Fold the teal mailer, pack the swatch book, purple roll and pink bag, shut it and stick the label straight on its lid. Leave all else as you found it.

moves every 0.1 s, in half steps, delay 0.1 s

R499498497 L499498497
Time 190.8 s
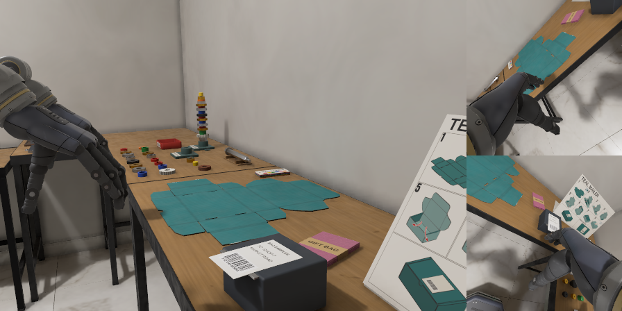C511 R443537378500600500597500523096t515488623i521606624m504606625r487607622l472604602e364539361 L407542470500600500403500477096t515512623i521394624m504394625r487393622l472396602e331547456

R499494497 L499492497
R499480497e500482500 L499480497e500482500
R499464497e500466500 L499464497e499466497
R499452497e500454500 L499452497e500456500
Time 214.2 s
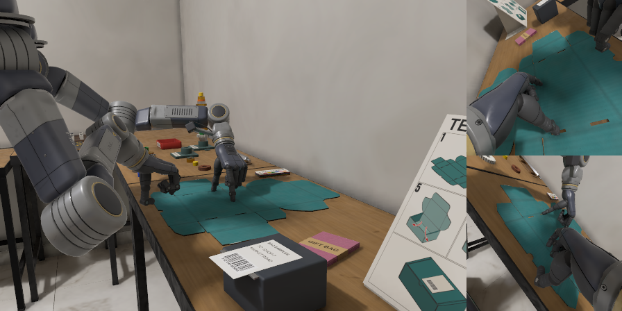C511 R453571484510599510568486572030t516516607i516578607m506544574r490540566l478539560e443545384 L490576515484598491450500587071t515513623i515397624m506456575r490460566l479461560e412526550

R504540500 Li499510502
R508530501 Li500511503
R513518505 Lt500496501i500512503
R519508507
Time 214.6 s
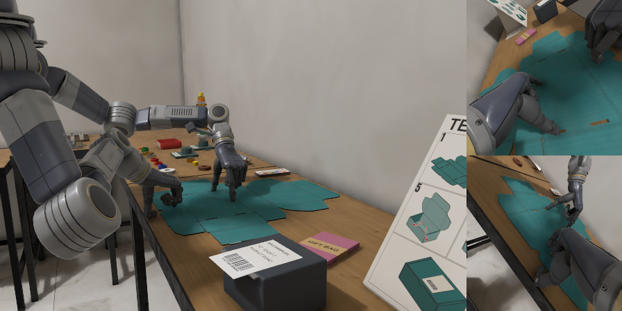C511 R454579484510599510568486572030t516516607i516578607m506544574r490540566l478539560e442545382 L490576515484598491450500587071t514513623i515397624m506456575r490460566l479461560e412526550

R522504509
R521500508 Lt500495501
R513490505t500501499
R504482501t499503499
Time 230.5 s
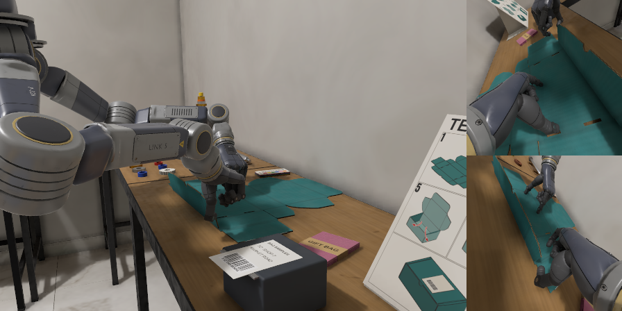C511 R490572454506599512542487590030t516516607i516578607m507543574r490540566l478539560e442518355 L490576516485598490450501587067t516509623i515399625m506456575r490460566l479461560e412527550

R494520543503498499500e517522528
R498504551504492500500
R516492549510484502500
R533486543516476502500
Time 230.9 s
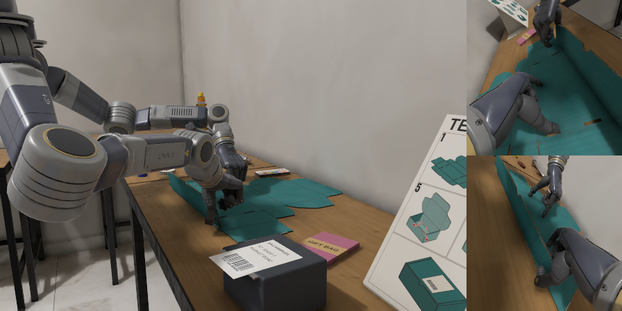C511 R489575464505599515538484591030t516516607i516578607m507543574r490540566l478539560e446522360 L490576516485598490450501587067t515509623i515399625m506456575r490460566l479461560e412527550

R534484545519470505500
R521486553521464508500t500501500
R500490556522460509500
R485492556521460508500 Li499510502
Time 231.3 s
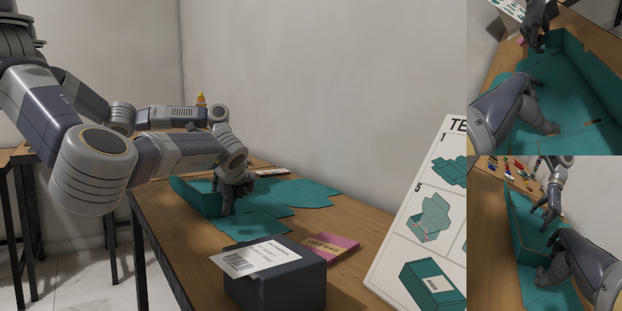C511 R494572475494596529516472595030t516516607i516578607m507543574r490540566l478539560e454524369 L490576516485598490450501587067t516509623i515399625m506456575r490460566l479461560e412527550

R468494550516458502500t499501499
R458498542514458497500
R455502528512464496500e509510531
R459504519508470497500
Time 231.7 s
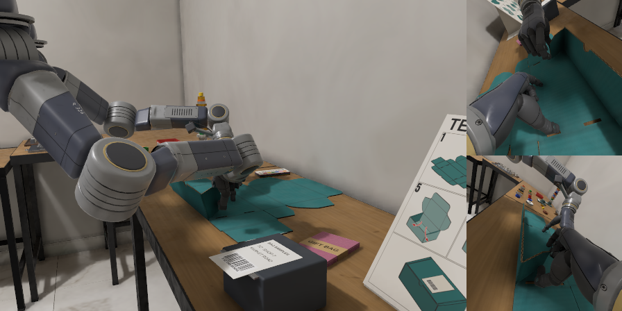C511 R487571485483591537487461591029t515516607i516578607m507543574r490540566l478539560e457530381 L490576516485598490450501587067t515509623i515399625m506456575r490460566l479461560e412527550

R462506511503474497500 Li500510502
R467506509501480496500t501500500 Lt499497500
R479504505501488498500
hold
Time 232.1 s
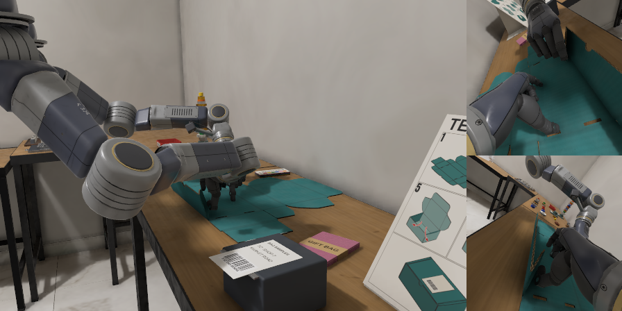C511 R479572488479591536471459586029t515517607i516578607m507543574r490540566l478539560e458531385 L490576516485598490450501587067t516510622i515399625m506456575r490460566l479461560e412526550

hold
Rt501499500
hold
hold
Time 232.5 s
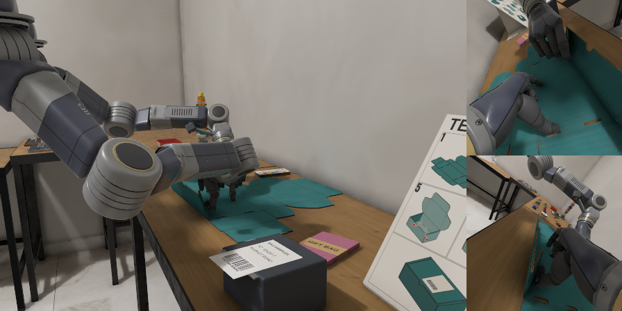C511 R478572488478591536470459586029t516517607i516578607m507543574r490540566l478539560e458531385 L490576516485598490450501587067t516510622i515399625m506456575r490460566l479461560e412526550

hold
R502502501
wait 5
Rt500499500
hold
hold
hold
hold
Lt500497501
hold
hold
Rt499500500
hold
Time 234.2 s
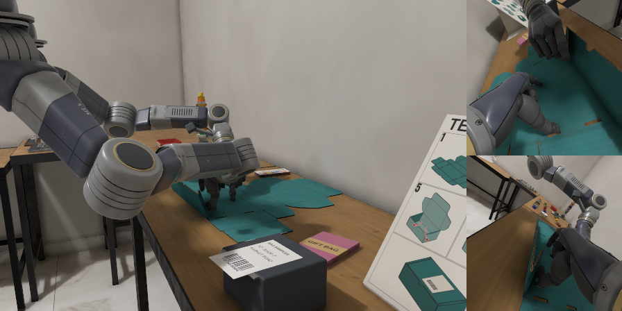C511 R479572488478591536470459586030t516516607i516578607m507543574r490540566l478539560e458531385 L490576516485598489450502587067t516510622i515399625m506456575r490460566l479461560e412526550

hold
hold
Rt501501500
hold
hold
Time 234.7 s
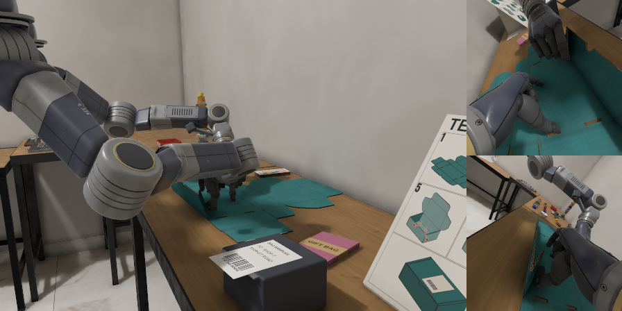C511 R479572488479591536470459586029t515516607i516578607m507543574r490540566l478539560e458531385 L490576516485598490450501587067t516509623i515399625m506456575r490460566l479461560e412526550

hold
Rt501500500
Lt500498500
hold
Rt501499500
hold
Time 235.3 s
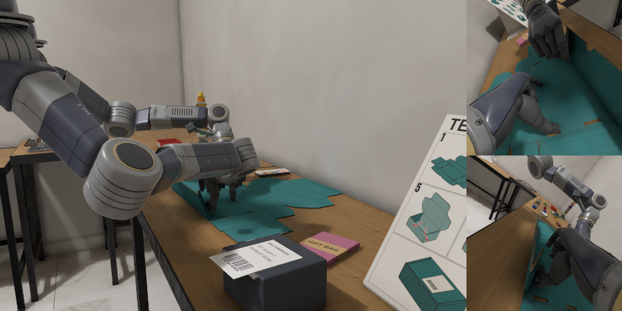C511 R479572488478591536470459586029t516517607i516578607m507543574r490540566l478539560e458531385 L490576516485598490450501587067t516510623i515399625m506456575r490460566l479461560e412526550

hold
hold
R502496501
R512472502
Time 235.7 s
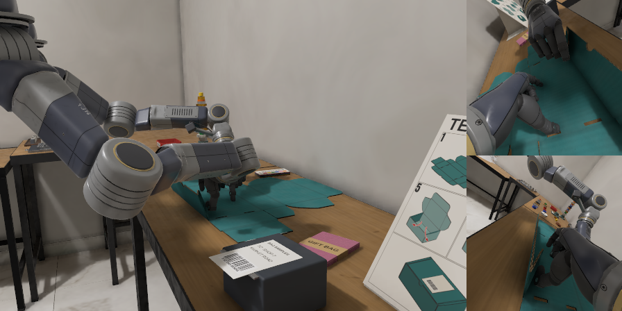C511 R479572488478591536470459586030t517516607i516578607m507543574r490540566l478539560e458531385 L490576516485598490450502587067t516510622i515399625m506456575r490460566l479461560e412526550

R522446504t500500499
R526422493e528458494
R535412481498502499500t499500500e529450485
R564436473493508495500e528450494
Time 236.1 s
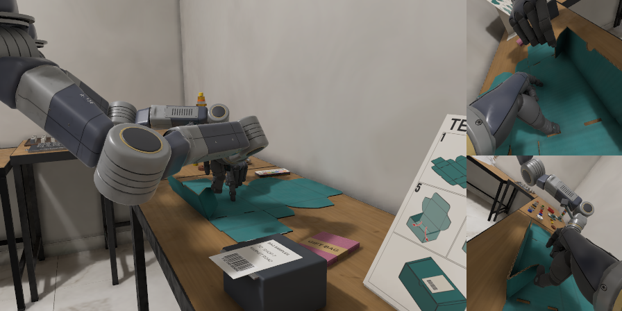C511 R484559487479591535470459586029t517516607i516578607m507543574r490540566l478539560e462526385 L490576516485598489450502587067t516510622i515399625m506456575r490460566l479461560e412526550

R594470472486514492500e531450509
R612492474482518491500e532452523
R616506476482520491500e532456534
R612518476482520491500
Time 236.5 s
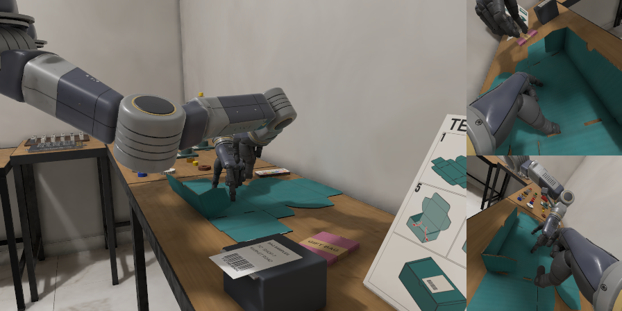C511 R505553481487595528478470593030t516516607i516578607m507543574r490540566l478539560e468515386 L490576516485598489450502587067t516510622i515399625m506456575r490460566l479461560e412527550

R603530477483518489500
R577550482485514490500
R554568488488512493500
R535570492491508495500
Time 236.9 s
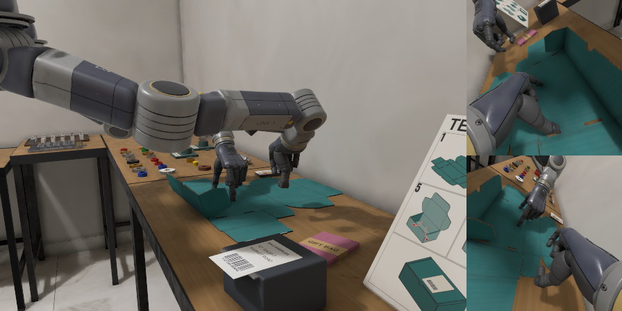C511 R525561477496598517488483598030t516516607i516578607m507543574r490540566l478539560e473510395 L490576516485598490450502587067t516510622i515399625m506456575r490460566l479461560e412526550

R522558493495506496500
R510534497
Re502496505
hold
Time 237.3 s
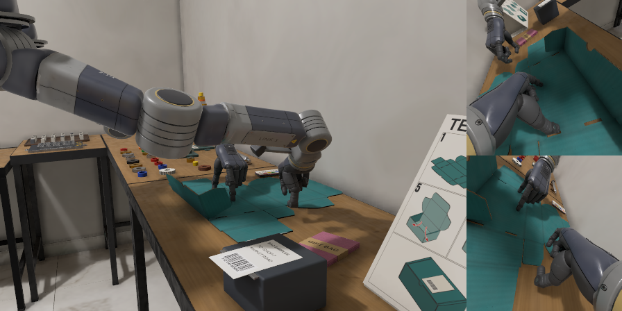C511 R530571476498599514492486599030t516516607i516578607m507543574r490540566l478539560e473513401 L490576516485598490450502587067t516510622i515399625m506456575r490460566l479461560e412526550

hold
Lt501497501
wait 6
Lt500498500
R500500500
hold
hold
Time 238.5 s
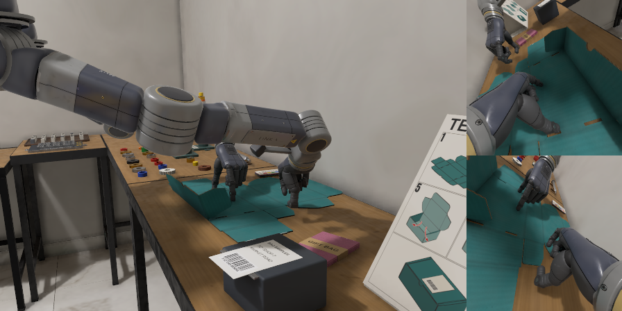C511 R530571476499599514492486599030t516516607i516578607m507543574r490540566l478539560e473512401 L490576516485598490450502587067t516510623i515399625m506456575r490460566l479461560e412526550

Lt501498500
hold
hold
Li499510502
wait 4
R498522499
R497542501
R496542505
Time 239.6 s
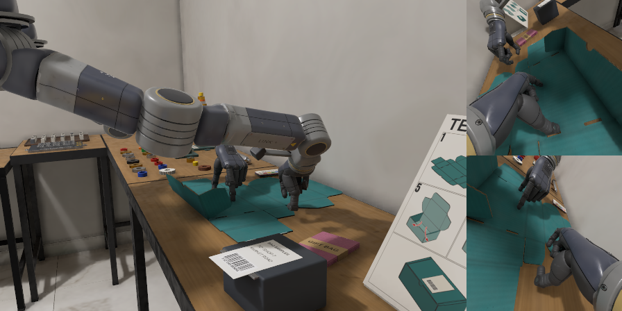C511 R529575475499599514492486599030t516516607i516578607m507543574r490540566l478539560e473513402 L490576516485598490450502587067t516510622i515399625m506456575r490460566l479461560e412526550

R495530507
R493518512
R491508518
R489506524 Li500510502
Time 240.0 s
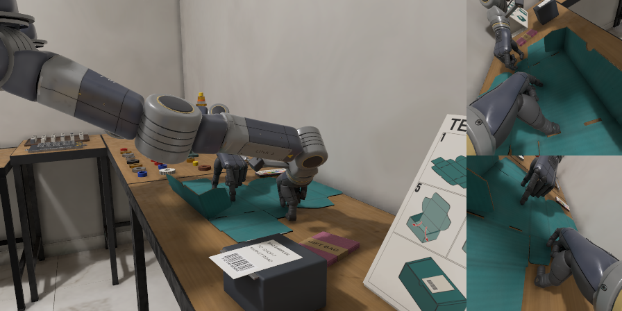C511 R529580477499599514492486599030t515516607i516578607m507543574r490540566l478539560e472516405 L490576516485598490451502587067t516510622i515399625m506456575r490460566l479461560e412526550

R489504524t501500500
R490494520
R492480514t502503499
R492462516t503504498 Lt501497501
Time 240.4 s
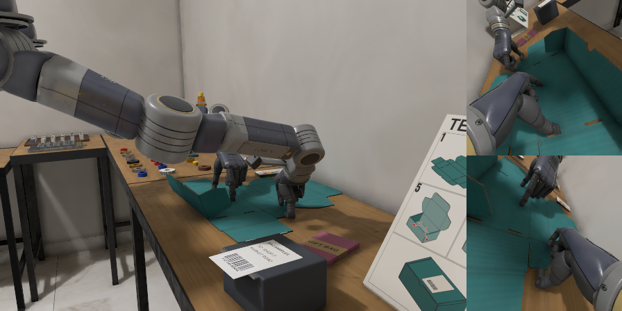C511 R528579479499599513492487599033t514513608i516578607m507543574r490540566l478539560e472516405 L490576516485598489450502587067t517511622i515400625m506456575r490460566l479461560e412526550

R488450521t503505498
R484452530t504506497e508478495
R480462542e509478504
R474476552
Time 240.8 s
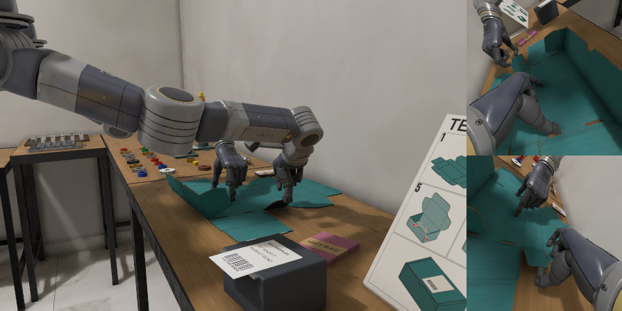C511 R527569482499599514492486599030t516516607i516578607m507543574r490540566l478539560e473512403 L490576516485598489450502587067t517511622i515400625m506456575r490460566l479461560e411527550

R469494559t502503499
R467518564 L494524500
R469538565t501498500
R474550558t500496501 Li501509502
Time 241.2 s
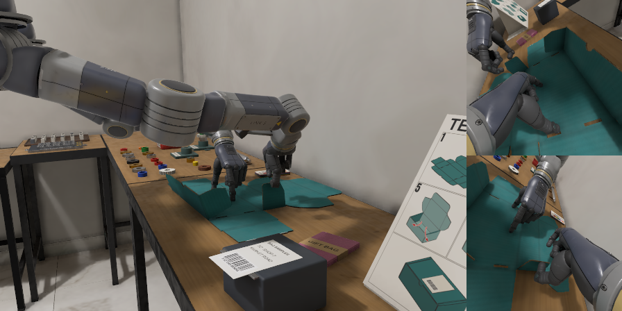C511 R521566494499599513491487599025t518520605i516578607m507543574r490540566l478539560e475510406 L490576516485598490450502587067t516510623i515399625m506456575r490460566l479461560e412526549

R479530550t500497501
R480528535t499497501
R487526523t499497501
R496518511 Lt500497500
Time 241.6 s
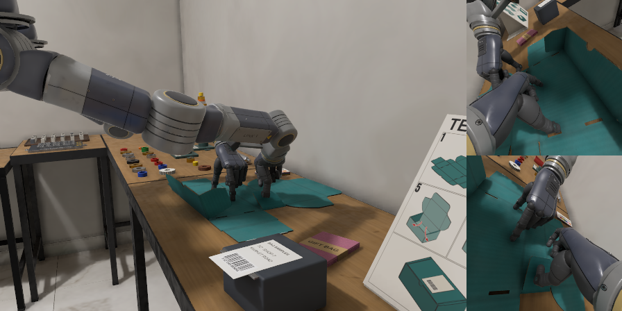C511 R517573503498599514491486599028t517517607i516578607m507543574r490540566l478539560e473514414 L490576516485598489450502587067t517510623i516399625m506456575r490460566l479461560e412527550

Rt499499500e502496505
hold
Rt499500500 Lt500497501
hold
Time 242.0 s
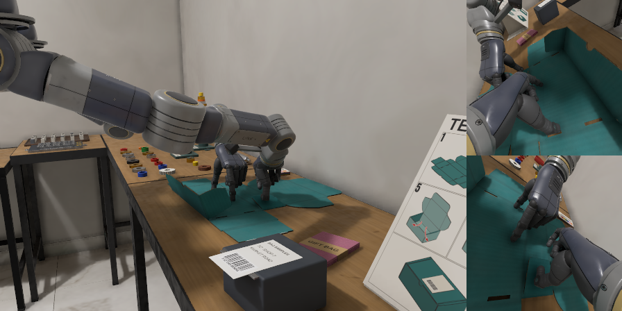C511 R516576505499599514492486599030t516515607i516578607m507543574r490540566l478539560e473514415 L490576516485598489450502587067t517510622i516399625m506456575r490460566l479461560e411527550

hold
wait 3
Lt499497500
Rt500501500
R499492497
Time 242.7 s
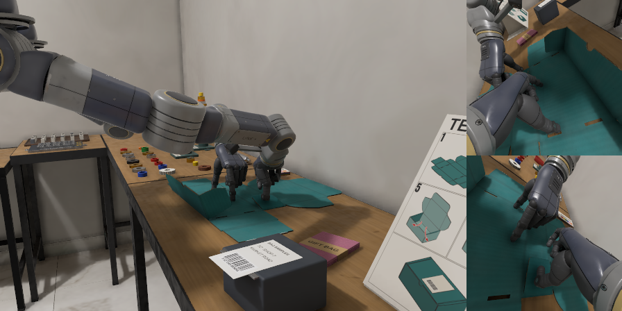C511 R516576505499599514492486599030t516515607i516578607m507543574r490540566l478539560e473514415 L490576516485598489450502587067t517510623i515400625m506456575r490460566l479461560e412527550

R499468497
R498442495
R496422483
R492420460e509462443
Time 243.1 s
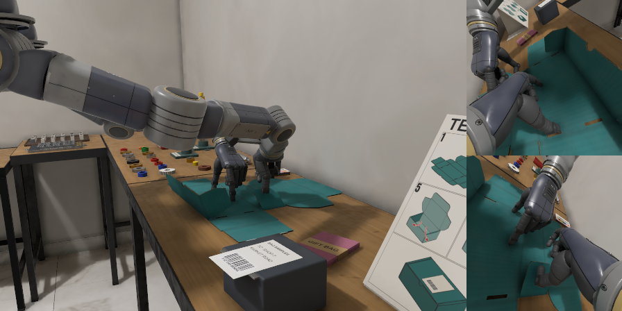C511 R516569504499599514492486599029t516516607i516578607m507543574r490540566l478539560e474512412 L490576516485598489450502587067t517510622i515399625m506456575r490460566l479461560e411527550

R489444421500502500500 Li499509502
R487472392500504500500
R488488380499504502500e471504395
R489494378499504502500e465502401
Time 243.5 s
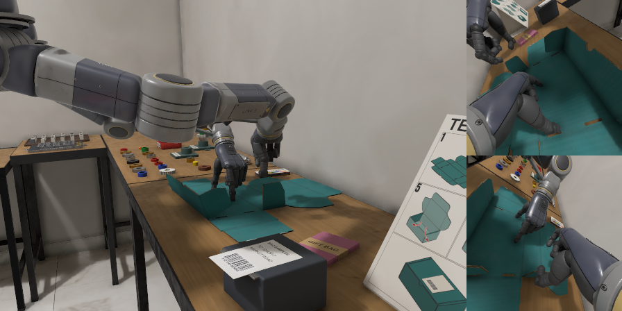C511 R514556489500599514493486599029t516516607i516578607m507543574r490540566l478539560e474507394 L490576516485598489450502587067t517510622i515399625m506456575r490460566l479461560e411527550

R489494378499504502500e456506406
R490500381499504502500e449510414
R491512388499504502500e448514429 Li500509502
R490530402499504502500e450520445
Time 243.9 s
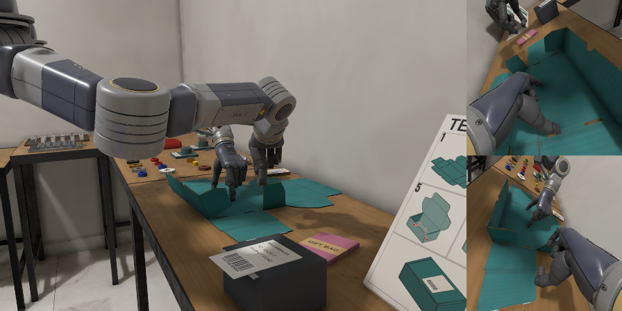C511 R512555462500599514497486599029t516516607i516578607m507543574r490540566l478539560e464508372 L490576516485598489450502587067t517510622i515399625m506456575r490460566l479461560e411527550

R492552426e460528465
R496566449500502500500e468534483
R499564463e477530493 Lt499497501
R498548476
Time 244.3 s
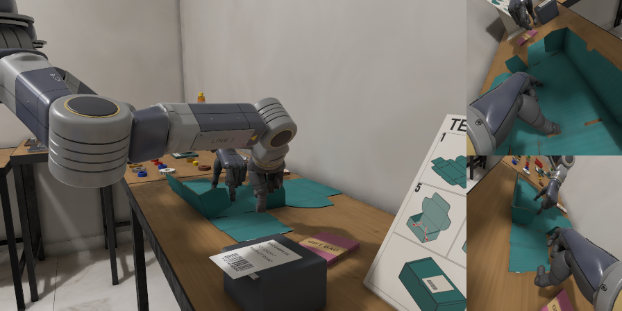C511 R510565445500599514499486599029t516516607i516578607m507543574r490540566l478539560e455514363 L490576516485598489450502587067t517510622i515400625m506456575r490460566l479461560e411527550

R499524487 Li500509502
R499508497
hold
hold
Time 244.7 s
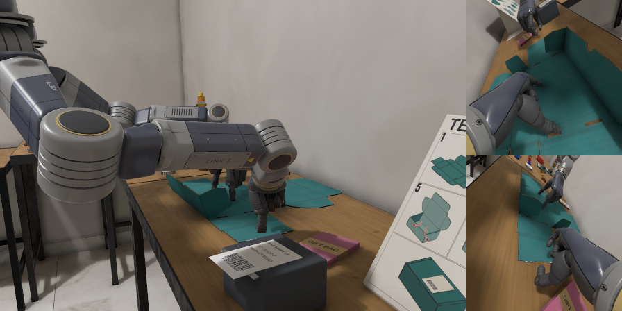C511 R510572441500599514499486599029t516516607i516578607m507543574r490540566l478539560e452518363 L490576516485598489450502587067t517510623i515400625m506456575r490460566l479461560e411527550

hold
Li500508502
hold
R499498502500502500500
Lt498498500i500507501
R500500500 Li500506501
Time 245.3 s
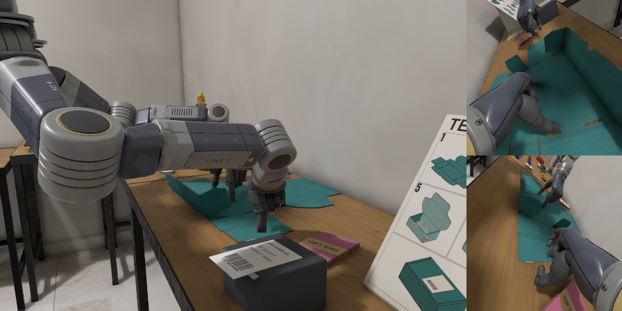C511 R510571442500599514500486599029t516516607i516578607m507543574r490540566l478539560e452518363 L490576516485598490450501587066t517510623i515400626m506456575r490460566l479461560e412526550

Lt498497500i500505501
hold
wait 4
Li501507501
hold
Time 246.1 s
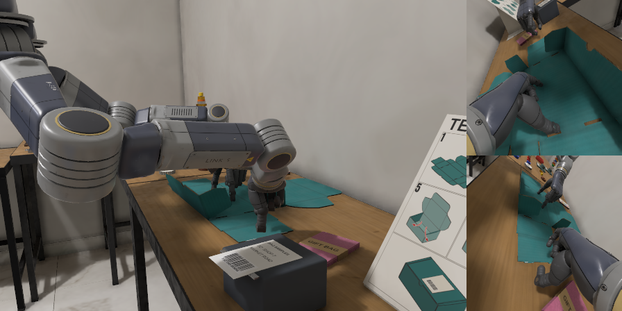C511 R510571441500599514500486599029t516516607i516578607m507543574r490540566l478539560e452518363 L490576516485598490450501587067t516510623i515399625m506456575r490460566l479461560e411527550

hold
Li500508502
Li500509502
Li500510502
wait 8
R501520503
R500538504500498500500
